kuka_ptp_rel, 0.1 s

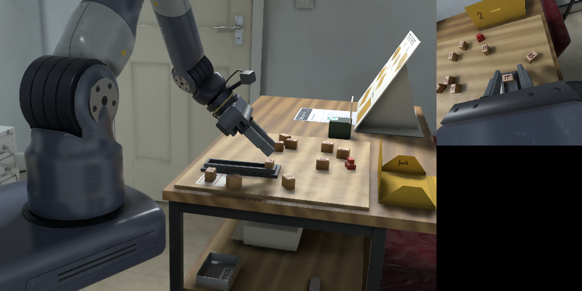R joints -19 44 104 104 -46 137, 520 -3 77, 44 -58 -68, -81 -59 -2, 37. Torso joints 511. Base. Camera -337 -685 405, 69 67 -29, 70 -71 2

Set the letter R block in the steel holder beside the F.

PTP_REL {A1 0.90, A2 -0.90, A3 2.77, A4 -5.34, A5 1.36, A6 2.43}
